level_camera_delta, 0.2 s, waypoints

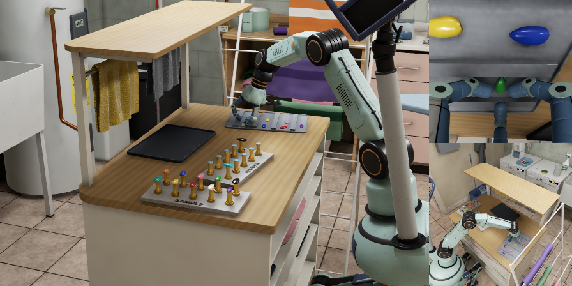R 114 742 2152, -32 95 5, -62 -17 -77, 23, tips 0 -20 132, 17 10 132, -17 10 133. Base. Camera 1600, 0 36 93, 100 0 0

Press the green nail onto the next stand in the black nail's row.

R500501500500500500499t500502501i498499500m502498500
